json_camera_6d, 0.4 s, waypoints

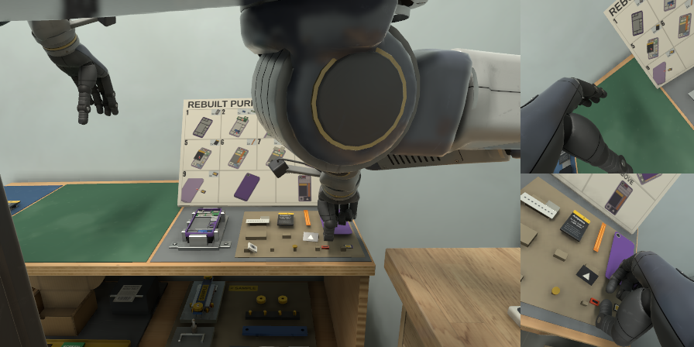R 135 126 688, 3 95 31, 18 -31 93, 3, tips 17 34 106, 18 60 108, 6 44 75, -10 40 66, -21 39 60. L -325 -121 696, 3 95 31, -5 31 -95, 96, tips 15 12 123, 21 -106 124, 4 -106 125, -13 -107 122, -28 -104 102. Base. Camera 362, -3 -95 -31
{"right": {"position": [0.135, 0.126, 0.688], "rotation": [-0.982, -0.030, 0.184, 0.184, -0.308, 0.933], "gripper": 0.003, "thumb": [0.017, 0.034, 0.106], "index": [0.018, 0.060, 0.108], "middle": [0.006, 0.044, 0.075], "ring": [-0.010, 0.040, 0.066], "little": [-0.021, 0.039, 0.060]}, "left": {"position": [-0.325, -0.121, 0.696], "rotation": [0.998, -0.013, -0.058, -0.051, 0.310, -0.949], "gripper": 0.096, "thumb": [0.015, 0.012, 0.123], "index": [0.021, -0.106, 0.124], "middle": [0.004, -0.106, 0.125], "ring": [-0.013, -0.107, 0.122], "little": [-0.028, -0.104, 0.102]}, "base": [0.000, 0.000, 0.000]}

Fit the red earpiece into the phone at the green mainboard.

{"right": {"position": [0.135, 0.152, 0.696], "rotation": [-0.981, -0.029, 0.191, 0.191, -0.299, 0.935], "gripper": 0.003, "thumb": [0.017, 0.034, 0.106], "index": [0.018, 0.060, 0.107], "middle": [0.006, 0.043, 0.074], "ring": [-0.010, 0.040, 0.066], "little": [-0.021, 0.039, 0.060]}, "left": {"position": [-0.324, -0.121, 0.696], "rotation": [0.998, -0.012, -0.058, -0.052, 0.311, -0.949], "gripper": 0.096, "thumb": [0.015, 0.012, 0.123], "index": [0.021, -0.106, 0.124], "middle": [0.004, -0.106, 0.125], "ring": [-0.013, -0.107, 0.122], "little": [-0.028, -0.104, 0.102]}, "base": [0.000, 0.000, 0.000]}
